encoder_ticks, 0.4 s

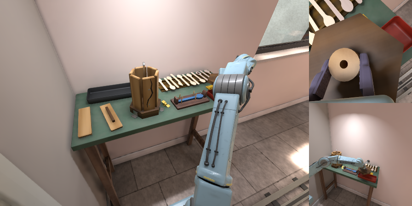R joints 40 50 -22 53 34 50 124, 608 -559 1175, 61 -34 -72, -49 -87 -1, 47. Torso joints 592. Base. Head -21 38. Camera 21 154 1593, 74 -28 -61, -35 -94 0
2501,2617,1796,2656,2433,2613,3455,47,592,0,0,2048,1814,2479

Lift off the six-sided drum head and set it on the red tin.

2537,2674,1821,2648,2482,2551,3429,37,592,0,0,2048,1816,2479
